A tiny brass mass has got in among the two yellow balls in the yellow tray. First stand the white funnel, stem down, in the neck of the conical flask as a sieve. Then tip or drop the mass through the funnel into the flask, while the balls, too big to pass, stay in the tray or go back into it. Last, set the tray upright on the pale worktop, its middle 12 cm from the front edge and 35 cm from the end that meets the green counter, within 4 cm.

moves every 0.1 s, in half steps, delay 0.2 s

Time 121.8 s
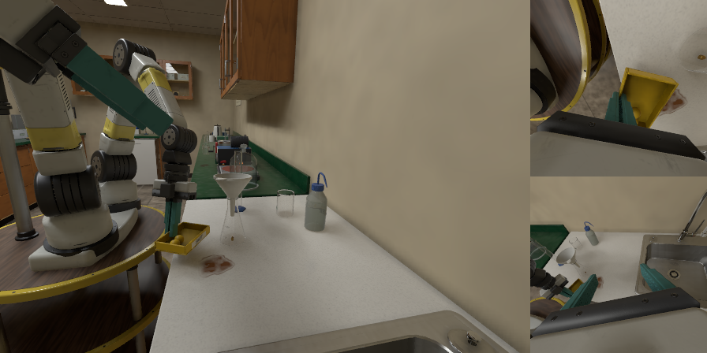C515 R466506329561565545559500419092e384457377 L437586407494597475597499474003e392460467

L506498596502524501500
L525498591502524501500
L545500579502522501500
L557504567500518500500
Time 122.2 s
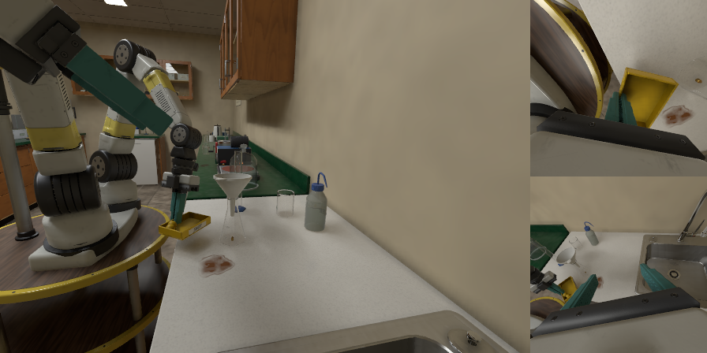C515 R466506329561565544559500419092e384457377 L435586430489597477589499455003e388458479

L552516548500510500500
L539530531
L522536516
L506534507
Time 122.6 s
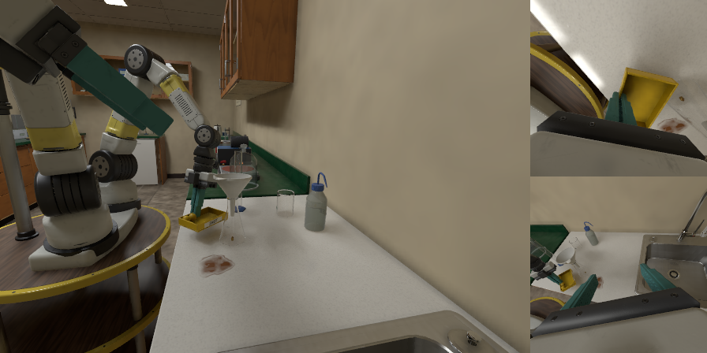C515 R466506329561565544559500419092e384457377 L445587443485596478584500445003e395461481

L499526502
L497518501
L497508501
hold
